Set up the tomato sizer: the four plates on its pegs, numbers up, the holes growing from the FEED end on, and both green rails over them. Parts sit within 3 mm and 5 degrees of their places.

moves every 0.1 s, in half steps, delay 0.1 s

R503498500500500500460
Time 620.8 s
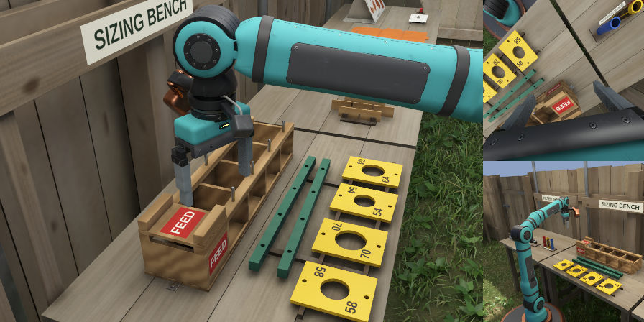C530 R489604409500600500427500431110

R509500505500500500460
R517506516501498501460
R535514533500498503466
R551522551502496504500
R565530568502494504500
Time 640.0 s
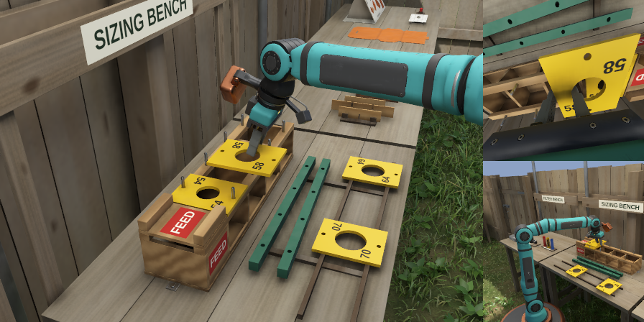C530 R504634497472595511462500407029

R453520568
R470524544
R486522525
R496514508
hold
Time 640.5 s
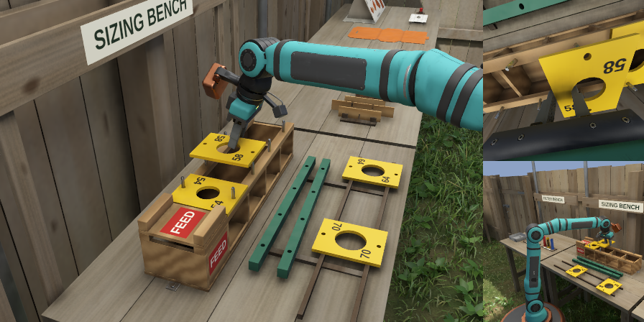C530 R494639511472595511462500407029

R502500499
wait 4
R503496498
hold
hold
hold
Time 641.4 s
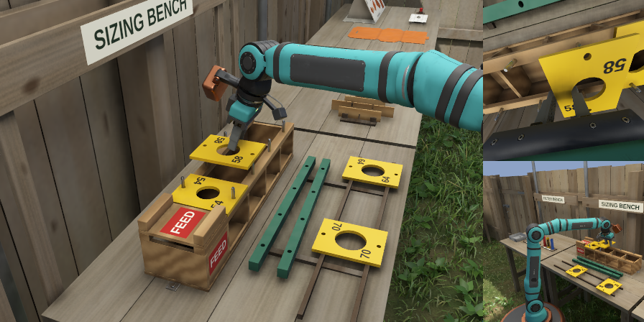C530 R494640512471595512462500408029

R502500499
R502506496
R502512496
R502518496
R502522499500498500500
R502526499
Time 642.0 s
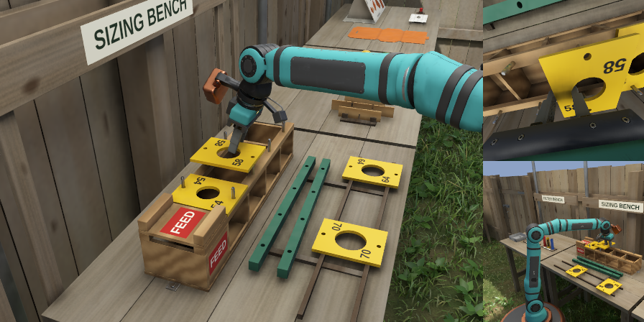C530 R494642511472595511462500408029

R502530499
R502532499
R502526499
R502522499
R502516499
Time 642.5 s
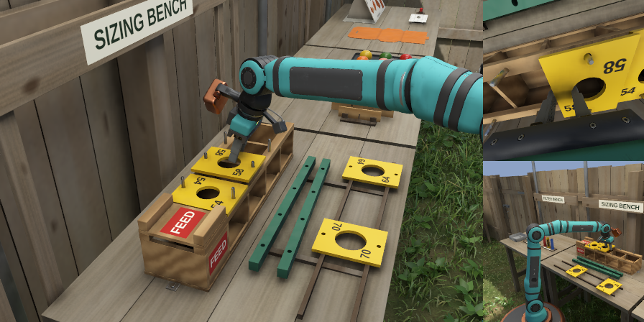C530 R494649511472595511463500407029

R502510499
R502504499
hold
hold
R502500499500500500517
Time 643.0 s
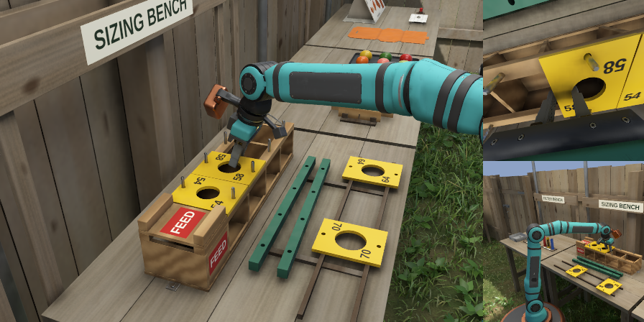C530 R495652511471595511463500407029

hold
hold
hold
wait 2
R502482499
R502464499
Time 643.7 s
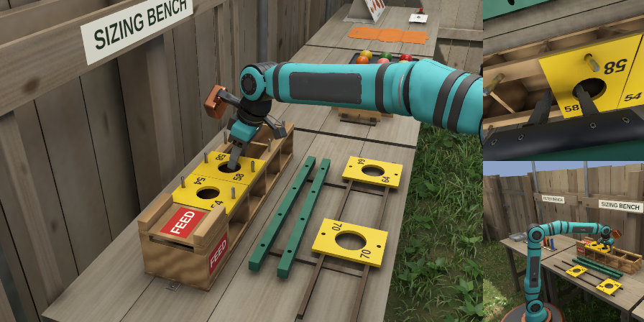C530 R495652511471595511463500407046

R511442502
R523430505
R548430515
R571438523
R594456531
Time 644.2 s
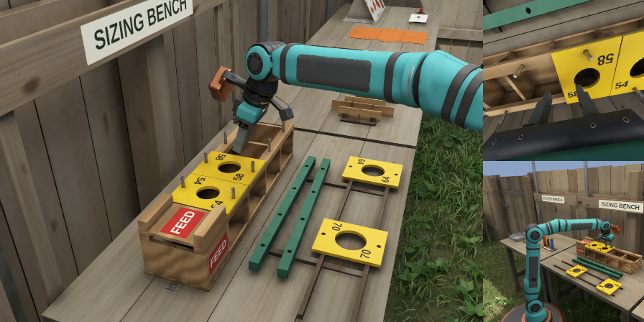C530 R500639513471595511463500407046

R612470535
R621486538
R625500540
R624510542
R624516542
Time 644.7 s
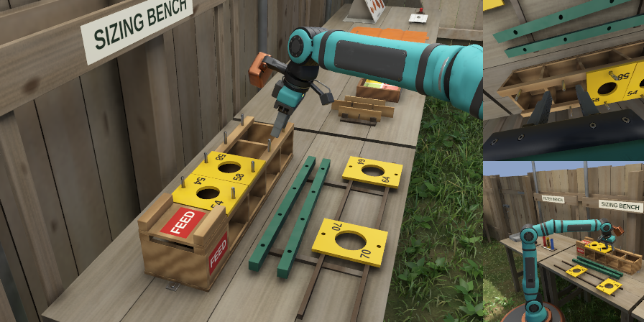C530 R524635521471595511463499407046

R623522540500502500500
R622524540
R621528538
R620534538502500499500
R617538538
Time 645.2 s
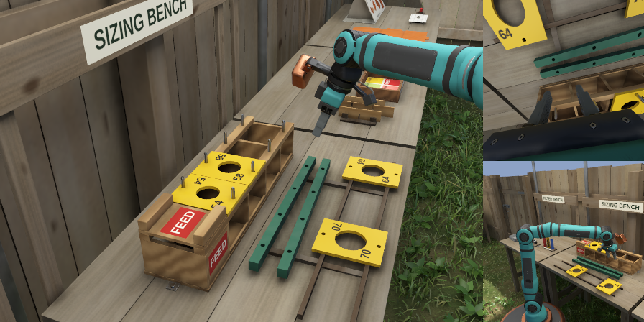C530 R551641531470595511462499407046

R617542538
R615546537
R613550536500500500500
R608554535
R600556531
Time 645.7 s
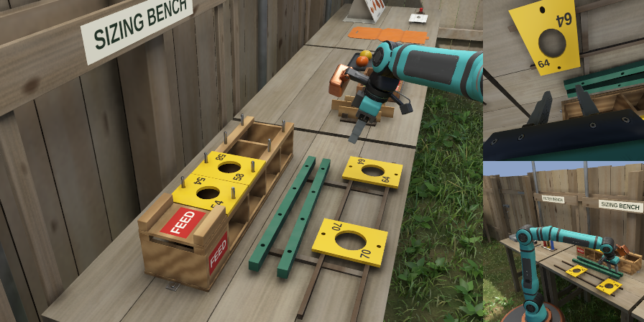C530 R577651539470595511462499407046

R583556525502500499500
R563552518
R540544510
R522532506
R508516501
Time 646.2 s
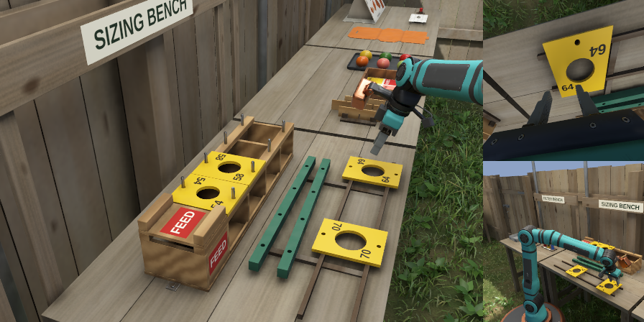C530 R592663545470595512462499407046

R503506498
hold
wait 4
R498496497
hold
hold
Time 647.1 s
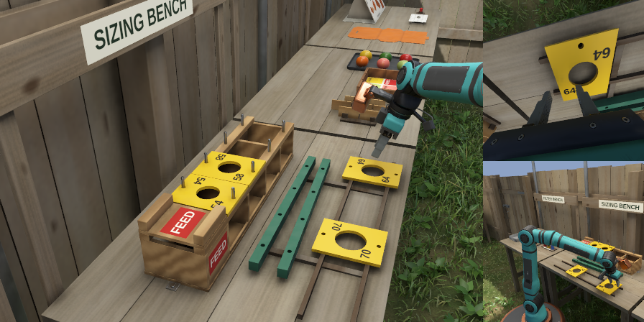C530 R593665545470595512462500407046

hold
R500514497
R500530497
R500544497
R499544498
R498540497
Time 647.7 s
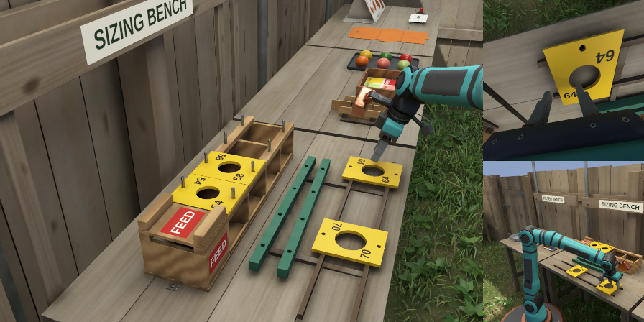C530 R593669545470595512462500407046

R499532498
R500518497
hold
hold
R500498497500500500460
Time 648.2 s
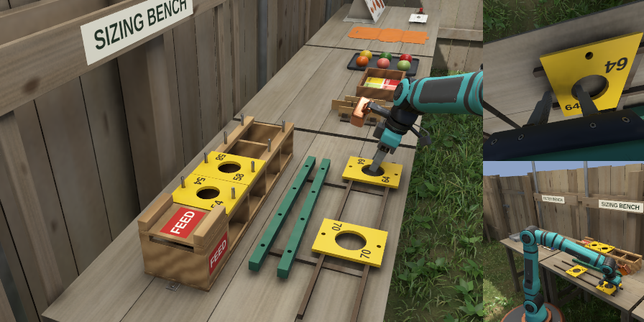C530 R593676545470595512462500407046

R500498497500500500460
R500498497500500500462
hold
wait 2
R499484498
R499468498
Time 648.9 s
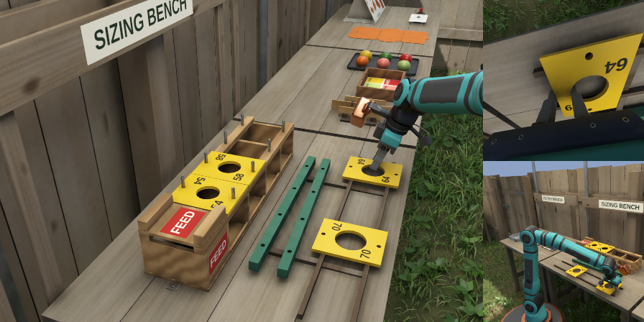C530 R593676545470595512462500407026

R493444498
R485426496
R464412495
R444406494
R422406493
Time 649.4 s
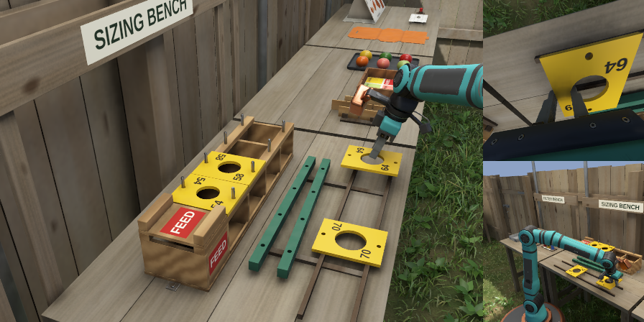C530 R590665544470595512462500407026

R408412493
R398424490
R392432492
R387442491
R384446491
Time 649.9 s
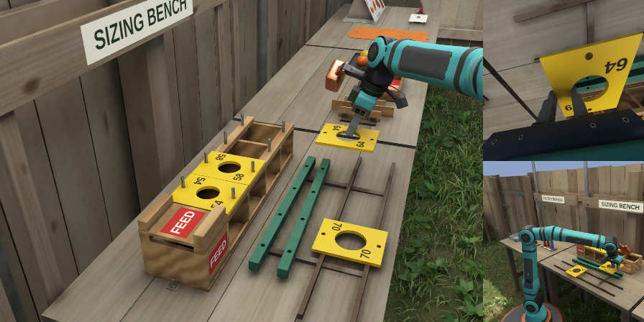C530 R570647543471595512462500407026

R381454490
R380458489
R378464490
R376468490
R376474490
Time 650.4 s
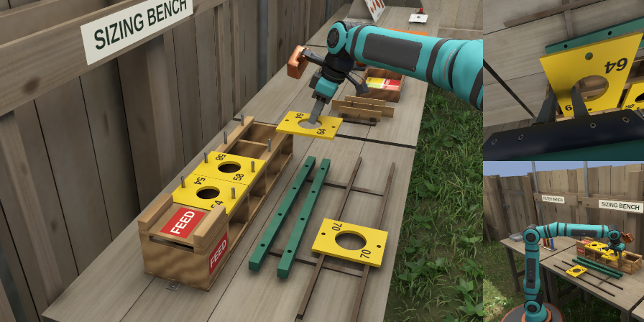C530 R544637542471595512462500407026

R376482490
R378492490
R387500491
R402510492
R424518494
